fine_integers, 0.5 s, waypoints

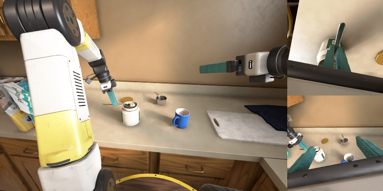R 394 -181 408, 85 42 -32, 45 -89 0, 110. L 577 251 139, 6 -23 -97, 97 26 0, 8. Camera -46 11 518, 89 10 -45, 12 -99 0
39418,-18106,40778,-22942,-5403,-16403,11000,57747,25145,13946,17888,23324,-2166,772

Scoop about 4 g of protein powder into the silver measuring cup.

39420,-18063,40777,-22947,-5396,-16420,11000,57531,26096,14914,16935,22063,-3579,0
